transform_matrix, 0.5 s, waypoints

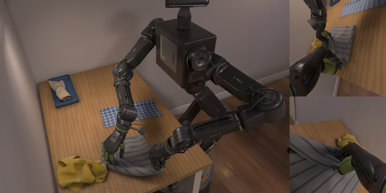R 476 221 796, 0 0 -100, 93 37 0, 26, tips 15 24 125, 21 65 126, 4 65 125, -13 63 122, -28 65 109. L 326 361 845, -5 6 -100, -64 76 8, 0, tips 14 -36 125, 21 -49 125, 4 -49 127, -13 -47 122, -27 -49 110. Base. Camera 622 916 1672, -31 -73 -60, -91 42 -4
right matrix: -0.372 0.928 0.004 0.476 0.928 0.372 0.001 0.221 -0.001 0.004 -1.000 0.796; gripper: 0.026; thumb: 0.015 0.024 0.125; index: 0.021 0.065 0.126; middle: 0.004 0.065 0.125; ring: -0.013 0.063 0.122; little: -0.028 0.065 0.109
left matrix: -0.763 -0.644 -0.050 0.326 -0.646 0.760 0.063 0.361 -0.003 0.081 -0.997 0.845; gripper: 0.000; thumb: 0.014 -0.036 0.125; index: 0.021 -0.049 0.125; middle: 0.004 -0.049 0.127; ring: -0.013 -0.047 0.122; little: -0.027 -0.049 0.110
base: 0.000 0.000 0.000

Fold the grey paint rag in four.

right matrix: -0.371 0.929 0.005 0.480 0.929 0.371 0.000 0.221 -0.002 0.005 -1.000 0.794; gripper: 0.006; thumb: 0.015 0.036 0.124; index: 0.021 0.053 0.125; middle: 0.004 0.055 0.125; ring: -0.013 0.052 0.122; little: -0.028 0.056 0.109
left matrix: -0.765 -0.642 -0.050 0.325 -0.644 0.763 0.058 0.361 0.001 0.076 -0.997 0.845; thumb: 0.016 -0.049 0.122; index: 0.021 -0.043 0.123; middle: 0.005 -0.044 0.124
